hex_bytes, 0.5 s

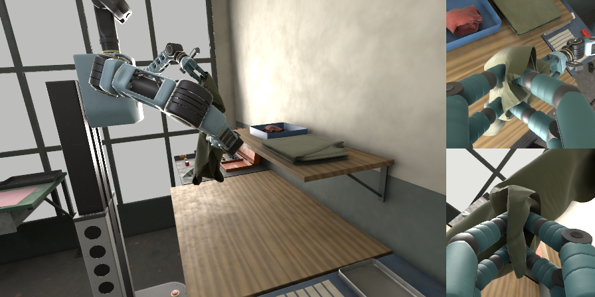R -51 200 1021, -29 1 96, 71 -67 22, 0, tips 20 -9 132, 19 7 133, -19 1 130, -19 -13 131. L -100 -46 1180, 60 67 -45, -35 -28 -89, 0, tips 18 -2 129, 19 -17 131, -19 -20 129, -19 -4 127. Base. Camera 589, -2 25 97, 100 8 0

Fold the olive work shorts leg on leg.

98E9627217C17B647CFFF8008008008008008008008008008008008006806A38586AA799795FFF800800800800800800800800800800800800800800800
